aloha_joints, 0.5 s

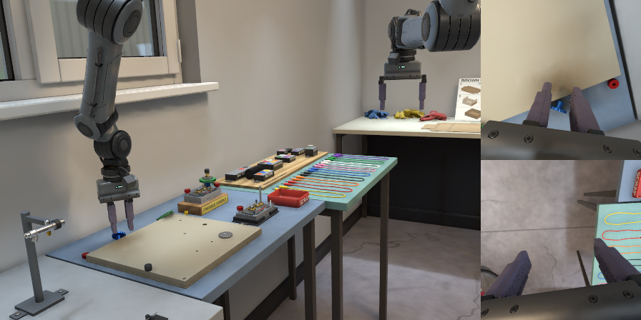R joints 16 -5 -17 81 -1 -98 19, 508 -95 1100, 0 0 -100, 0 100 0, 94. L joints -41 18 29 68 -37 -30 55, -2 522 860, 0 0 -100, -74 68 0, 29. Torso joints 763. Base. Camera -828 -188 1239, 89 40 -21, 40 -91 -6
[-0.708, 0.321, 0.511, 1.179, -0.649, -0.520, 0.957, 0.31, 0.284, -0.091, -0.295, 1.406, -0.015, -1.704, 0.323, 1.00, 0.763, 0.000, 0.000, 0.000]

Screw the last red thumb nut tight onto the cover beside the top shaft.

[-0.659, 0.354, 0.662, 0.907, -0.701, -0.411, 1.056, 0.31, 0.284, -0.091, -0.295, 1.406, -0.015, -1.704, 0.323, 1.00, 0.763, 0.000, 0.000, 0.000]
